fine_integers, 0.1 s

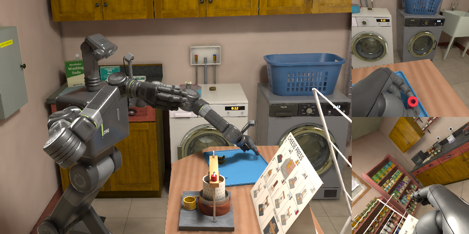R 476 -159 524, 80 57 -16, 59 -81 4, 96, tips 15 -12 123, 21 106 124, 4 106 125, -13 107 122, -28 104 102. L 561 527 44, 59 26 -76, 41 -91 0, 6, tips 15 -32 124, 15 -63 125, 7 -44 65, -10 -41 57, -21 -40 52. Base. Camera 1035 -1310 874, -42 85 -32, 90 44 -3
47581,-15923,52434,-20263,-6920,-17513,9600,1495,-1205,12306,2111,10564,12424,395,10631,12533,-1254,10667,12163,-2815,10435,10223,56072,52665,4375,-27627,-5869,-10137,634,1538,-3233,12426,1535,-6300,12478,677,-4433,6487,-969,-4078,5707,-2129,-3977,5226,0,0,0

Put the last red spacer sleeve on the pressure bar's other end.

47519,-15919,52454,-20250,-6918,-17535,9600,1492,-1200,12307,2112,10562,12425,393,10631,12533,-1256,10666,12164,-2816,10434,10224,55511,48656,6568,-28486,-3722,-10407,0,1630,-4314,12108,1723,-5326,12178,671,-4430,6388,-976,-4127,5634,-2127,-4068,5102,1,-2,-1
